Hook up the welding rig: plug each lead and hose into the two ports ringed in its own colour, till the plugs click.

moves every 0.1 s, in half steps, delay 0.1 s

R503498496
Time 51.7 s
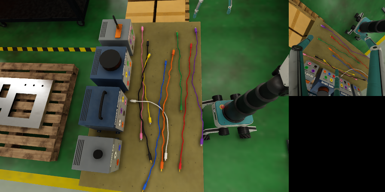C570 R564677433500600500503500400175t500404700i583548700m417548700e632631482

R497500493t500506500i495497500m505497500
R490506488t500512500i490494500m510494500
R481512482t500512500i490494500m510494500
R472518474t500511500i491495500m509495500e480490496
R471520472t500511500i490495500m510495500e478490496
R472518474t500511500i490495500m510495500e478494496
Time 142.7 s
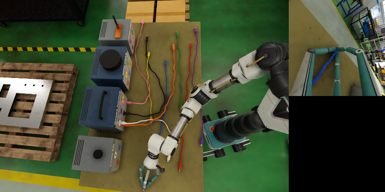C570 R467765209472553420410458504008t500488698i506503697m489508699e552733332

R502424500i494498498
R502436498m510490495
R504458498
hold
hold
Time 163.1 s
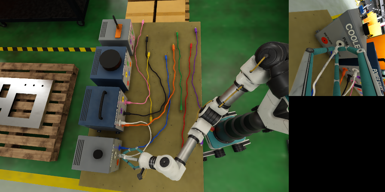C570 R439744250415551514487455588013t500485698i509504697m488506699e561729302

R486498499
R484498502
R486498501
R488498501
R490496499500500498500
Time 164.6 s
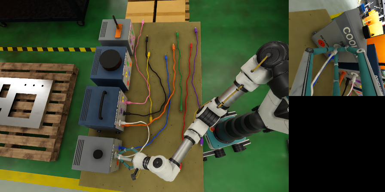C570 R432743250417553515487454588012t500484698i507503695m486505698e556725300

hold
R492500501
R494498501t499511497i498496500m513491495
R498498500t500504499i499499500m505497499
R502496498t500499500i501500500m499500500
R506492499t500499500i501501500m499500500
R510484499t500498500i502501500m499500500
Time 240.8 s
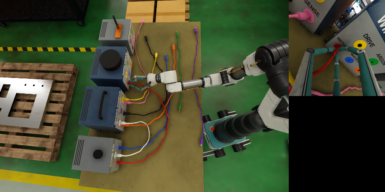C570 R443762369408538507495471596009t500487698i509505697m491504697e599749364

Ri481489492
R482496500
hold
hold
R488496499
R492496499
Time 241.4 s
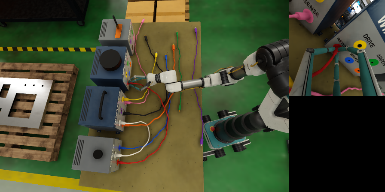C570 R443762369408538506495471596009t500487698i508505697m491504697e599749364

R496498498
R502498500t500513496i486491494m515492494
R504494500t500504499i495497498m505497498
R506488499t500499500i500499500m499500500
R514476503t500499500i501500500
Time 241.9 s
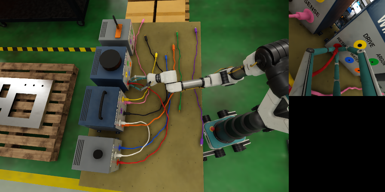C570 R443762369408538506495471596011t500486698i509506697m491505697e600749364

R523462506500504500500t500498500i501501500m498501500
R537452512502510500500i502501500e518500502
R548452519502518496500t500497499i505503500m495503500
R557464526503528492500t500495500i507503501m494504501
R561474532503538490500t500496501i507503502m494504502
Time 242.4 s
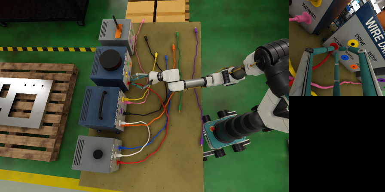C570 R449756372409539512500471596020t500482698i513508697m486507698e604749362

R564486534503544488500t500498501m496503501
R566492538501548488500t500499501i503502501m498502501
R564496540501550486500e491506408
R566500540501550486500e486502417
R564500540501550486500e479498426
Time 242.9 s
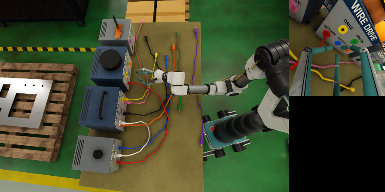C570 R463754381421547539526469591031t500478699i519511699m481511699e604752343

R564500540499550486500e473496432
R562500540497550486500e468494439
R561500542497550486500e461492448
R561500542495550486500e457490454
R561500542495550486500e454490460
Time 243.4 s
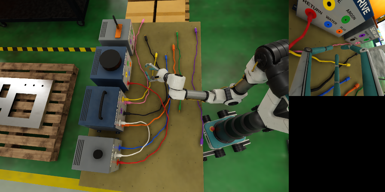C570 R477755392443555562553466578031t500478699i519511699m481511700e598750331

R561500542493550489500e450488467
R561502544493550489500e447488473
R561500544493550489500e444488481
R559500546493550489500
R557500545491548491500
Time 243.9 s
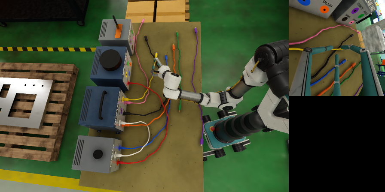C570 R491756402472562574574465558031t500478699i519511699m481511700e589748325

R552500541491544491500
R546500534491536493500
R534498523493526495500
R521498512498516498500
R511498505
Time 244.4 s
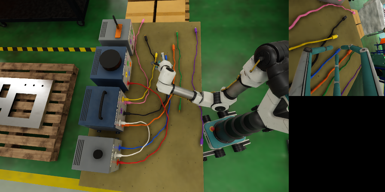C570 R502757409496567574585463538031t500478699i519511699m481511700e580746324

hold
R502496500500500500500
hold
hold
hold
R509506509506500501500
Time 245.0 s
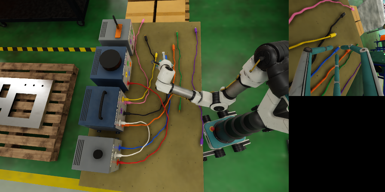C570 R502757410497567574585463537031t500478699i519511699m481511700e580746324

R514516523512502501500
R524532540522502500500
R531542549526502501500
R526548544524500502500
R521544532518500502500
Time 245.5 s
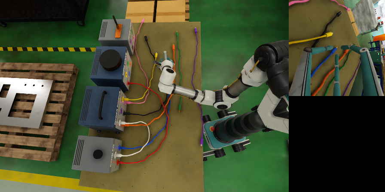C570 R506764418497556583586459530031t500478699i519511699m481511700e589749329

R512540519
R505536510t500502500i498499500m502499500e516504519
R502528504t500508500i493496500m504498500
R502522502t500505500i492495500m504498500
R502514500t500505500i496497500m504498500
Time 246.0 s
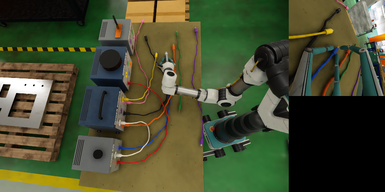C570 R507771420497553585586458529019t500484699i513507699m486510699e593750332

R502508498t500504500i497498500m504497500
Rt500499500i499500500m499499500
R504506498t500504499i492496498m506494498
Rt500509496i486492494m512490494
R504504498t500513495i482489492m517487492
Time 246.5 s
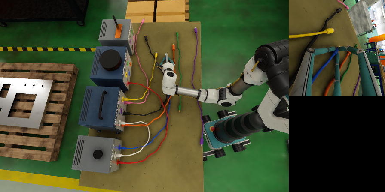C570 R507771420497553585586458529010t500488698i507505698m490509698e593750332

R504500498i486491494
R504492498m514487493
R502480498i486492494m514487494
R502462498
R502440498t500507498i493498497m509490496
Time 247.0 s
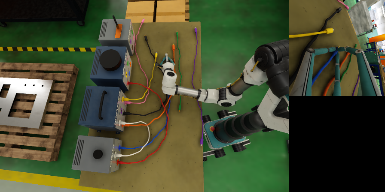C570 R507769420497553585586458529008t500489698i506503697m490508698e593750331

R502424498
R504424498i494498498
R504436500
R502458500
hold
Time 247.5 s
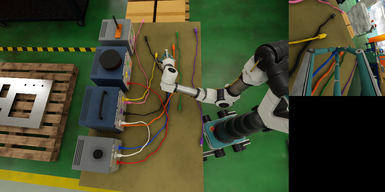C570 R507756420497553585586458529009t500488698i506503697m489508699e589749330

R502490500
hold
hold
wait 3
R497498492500494500500
R491498487500488500500
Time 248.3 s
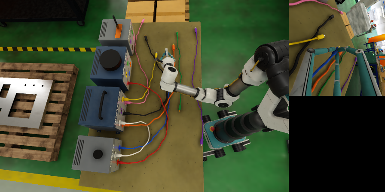C570 R507755420497553585586458530009t500488698i506503697m489508699e588749330

R480498478500476500500i495497498m510489495e525506510
R471496471500466500500
R462496466500456500500
R458496462500452500500
R454498458498450498500
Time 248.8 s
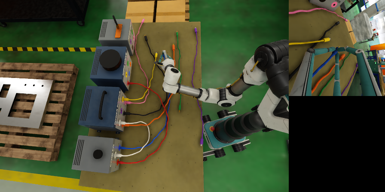C570 R500756416480553582578458546009t500488698i506503697m489508699e596750332

R454498458498448498500
R454498460498448500500e542506536
R454498460500448500500e541506544
R454498462500448500500e537504551
R452498463500448500500t499509497m511488494e530502555
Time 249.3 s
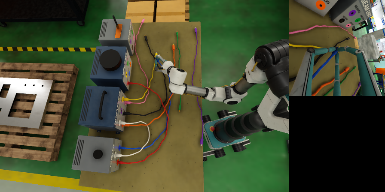C570 R487756406451554568554457573009t500488698i506503698m489508699e604751338

R452498463500450500500t499508497i496498498e526500562
R452498463498450500500t499508497
R450496463498448500500t499508497m510489495
R450498463498448500500
R450496465500448500500t499510497i495498499m511488495
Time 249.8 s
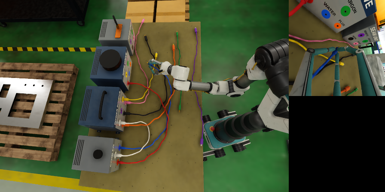C570 R476756398432554549528458586009t500487698i506503697m489507698e608751351

R450498465500448500500t499509497i496499499m510489495e504484600
R450500465500448498500t499510497i495498499m511488494e499478609
R448504465500450498500t499509497e493472609
R447510469500454500500t499511496i493497497m513487493e484472598
R445516475500462500500t499512495i491496496m515486492e476472583
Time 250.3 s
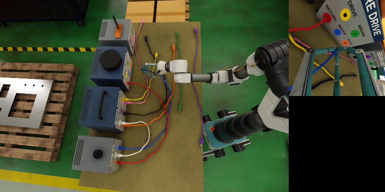C570 R464757389419555522496457590009t500488698i506503698m489507698e608747370

R446518485498474500500t499511496i494497497m513487493
R449514493498484500500t499509497i497499499m512488494
R458510498t499508498i498499500m511489495
R468504499500496500500t499509498
Rt499509497
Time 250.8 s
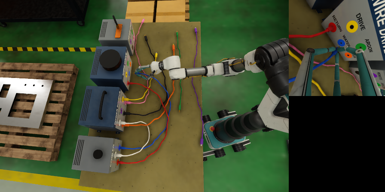C570 R454761386417555509482458589009t500487698i506503698m489507698e601744377

hold
hold
hold
R500498496
R497498494500498500500
R493498495
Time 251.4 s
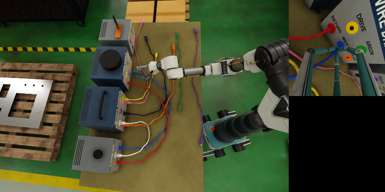C570 R452761386417555509481458589009t500487698i506503698m489507698e600744377

R492496497
R492496497
R494496499
R496496498
hold
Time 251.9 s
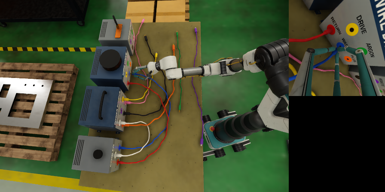C570 R450761386417555508481458589009t500487698i506503698m489507698e598744378

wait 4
R502498500
R500498500
R496498500498500500500
R492496501498498500500
R490496503496494500500
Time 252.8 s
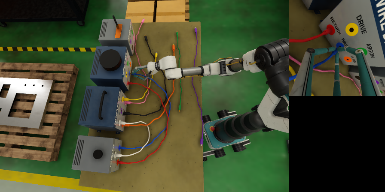C570 R449761386417555508481458589009t500487698i506503698m489507698e597744378

R490496505494490503500
R491496507494490503500
R488498505
R488496503496496500500t499511496i497498498m512488494
R488496501t499512496i495497498m513488494
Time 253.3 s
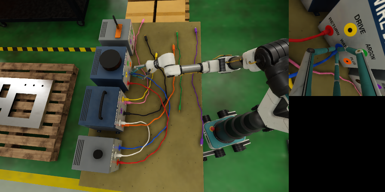C570 R447761387416555502476461589009t500487698i506503698m488506698e596742382

R492496499t499514495i493496497m515487493
Rt499514495i493495497m517487492
Rt499514495
Rt499514495i494496498
hold
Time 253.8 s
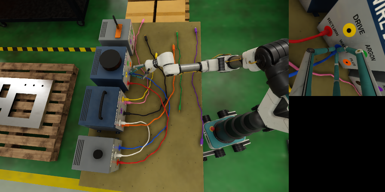C570 R446761387416555501476462589008t500487698i505502697m488505698e595741383

hold
R500498498t499515495i495495498m517488492
R504498498t499511496i496497498m513491494
Rt500504499i499499500m505497499
R504498500t500499500i501500500m499500500
Rt500498500i501501500m499500500
Rt500498500i502501500m498500500
Rt500498500i502501500m498500500
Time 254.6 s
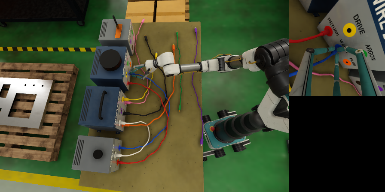C570 R446761387416555501476462589012t500485698i506503697m486507699e596741383

Rt500497500i503502500m497501500
Rt500497500
Ri503502500m499501500
Ri507504501m500501500
Rt500499501i507504502m499502501
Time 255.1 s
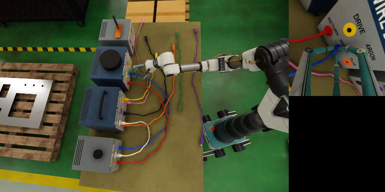C570 R446761387416555501476462589020t500481699i511506697m483508699e596741383

R504498498500500502500i506504502
R504500498501500506500
R506506499504502516500i502501500
R508512501505502526500i501501500m500501500
R510516501505502530500
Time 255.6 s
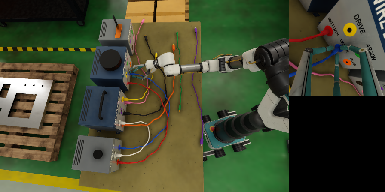C570 R446762387413549502479459589027t500480700i517510699m483509700e599743380

R510514499505500528500
R508508499504500520500
hold
hold
hold
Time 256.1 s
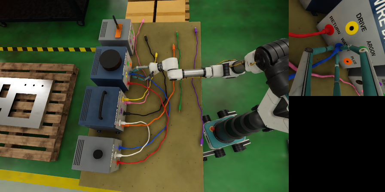C570 R447763387407538503484455588027t500480700i517510699m483510700e604746374

hold
R502496498t500503500i498499500m503498500
R502496496t500508500i493496500m507496500
Rt500502499i498499499m502498499
Rt500508498i490494497m510494497
Rt500513495i484490493m516491493
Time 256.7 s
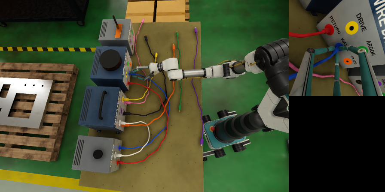C570 R447763387407538503485455588017t500485699i513508699m487507699e604746374

Rt500511497i487492496m513493496
R502494500t500510497i488492496m510494496
R500494500t500512496i486491495m512493495
R494492503
R488494501
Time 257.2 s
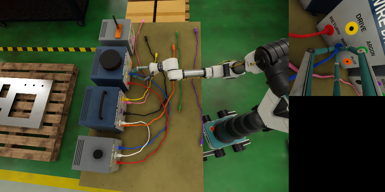C570 R447763387407538503485455588010t500487699i510507698m491504698e604746374

R482494502t500513496i486490494m513493495
R478494502t500515495i484489493m516492494
R476494502t500517493i482488492m518491492
R476494502t500518493i482487491m520490491
Ri482487492
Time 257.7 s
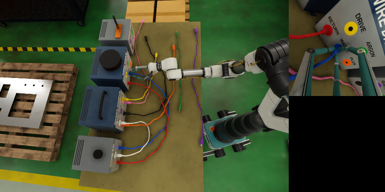C570 R445762387407538503484455588009t500487698i509506697m491503697e602746374

Rm520491492
Ri481489492m520491492
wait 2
R488496499
R494496499
R498498498
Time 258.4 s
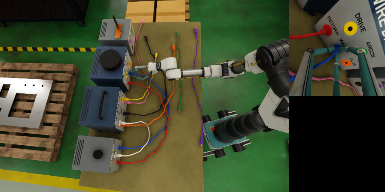C570 R445762388408538503484455588009t500487698i509506697m491503697e601746374

R502496498t500514496i485491494m515493494
R506492499t500504499i495497498m505497498
R508486499t500499500i500499500m499500500e507498509
R516472498500502500500t500499500i501500500m499500500e511498511
R524460498500504500500t500499500i501501500m499501500
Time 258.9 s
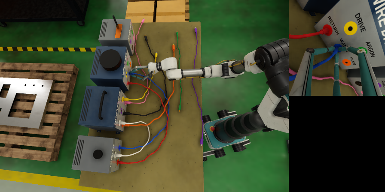C570 R445762388407538503484455588013t500484699i510506698m490504698e603746375

R534454501500512498500t500499500i502501500m499501500
R541462504500522496500t500496499i506503500m494504500
R541476510499532494500t500494500i507504501m492505501
R540486514499542492500i507504501m493505501
R538494518499548490500t500498501i505502502m496503501
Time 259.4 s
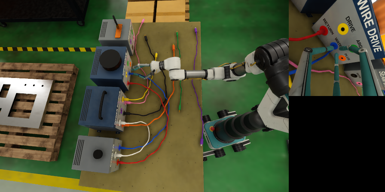C570 R452756390409540514495456590027t500478698i516510698m483508698e605749363

R536496519497550488500i503501501m498502501e463514371
R534498521497552488500e456506382
R532498523495552490500
R532498523495552490500m500501500
R532498523495552490500
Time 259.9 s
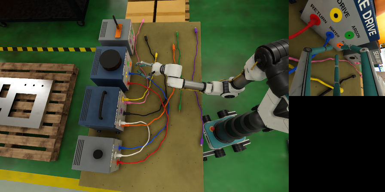C570 R460756396423547543523458588033t500477699i520511699m480511700e597751338

R532498523495552490500
R531498525493552491500
R531496525493550491500e435478450
R531496525493550493500e434476462
R531496527493550493500e433476473
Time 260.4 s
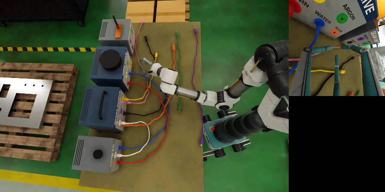C570 R468756403448555565552459575033t500477699i520511699m480512700e584747324

R531498527491552493500e429474477
R529498527491552495500
R529498527489552495500
R529496529489550495500
R529496529490550497500
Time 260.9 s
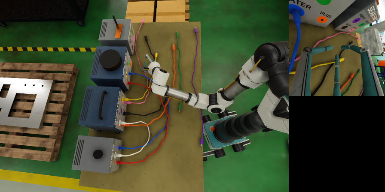C570 R475757410473561575572461557033t500477699i520511699m480512700e570741320

R529498529490548497500
R527498527490546497500
R524496524492538499500
R518496516494528499500
hold
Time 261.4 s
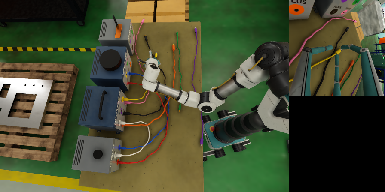C570 R482758416500567575587463533033t500477699i520511699m480512699e559736322

hold
R504496500500504500500
R504496500
hold
hold
